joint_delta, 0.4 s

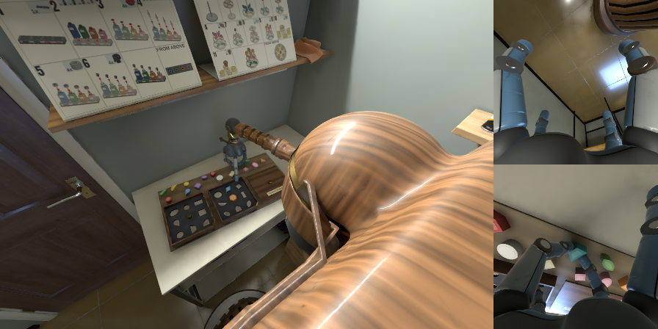R joints 69 56 -81 76 56 -91 136, 663 -571 34, -3 2 -100, -66 -75 0, 21, tips 0 -20 179, 142 0 161, 0 21 179, -140 0 163. L joints 24 76 91 140 -80 -100 -73, 89 612 264, 0 0 -100, 0 -100 0, 195, tips 0 110 179, 110 0 179, 0 -110 179, -110 0 179. Torso joints 461. Base. Head -47 47. Camera 90 -59 855, 46 -50 -73, -73 -68 0

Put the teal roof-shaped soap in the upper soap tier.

R507523507533521470513498t500501500i500500500m500500500r497500497 L500499502500502501500500 T501 E500500
